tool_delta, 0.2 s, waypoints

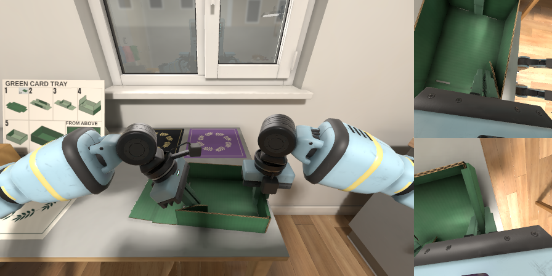R 144 372 282, 0 100 1, 100 0 -9, 9. L -31 351 255, 50 86 -3, -8 1 -100, 4. Base. Head 0 31. Camera 1174, 0 52 85, 100 0 0

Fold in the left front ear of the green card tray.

R500500506500500500499 L503504502500500500503 B500500500
